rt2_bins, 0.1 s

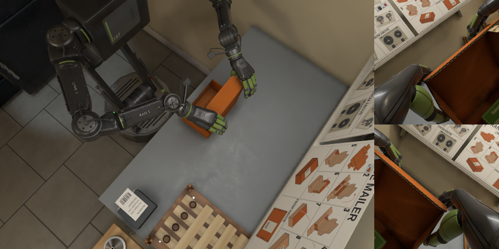R 599 -22 987, 34 23 -91, 86 31 40, 84, tips 13 -3 125, 21 96 125, 4 96 125, -12 97 121, -28 97 106. L 587 177 978, 35 -20 -91, -89 23 -39, 84, tips 13 3 124, 21 -96 126, 4 -96 125, -13 -97 122, -27 -94 107. Base. Camera 721 -373 1982, -19 26 -95, 76 65 3

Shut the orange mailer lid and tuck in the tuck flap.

0 128 131 128 135 134 133 34 128 128 128 128 128 128 128 128 128 128 128 128 128 128 128 128 125 128 121 134 123 35 129 128 128 128 128 128 128 128 128 128 128 128 128 128 128 128 128 128
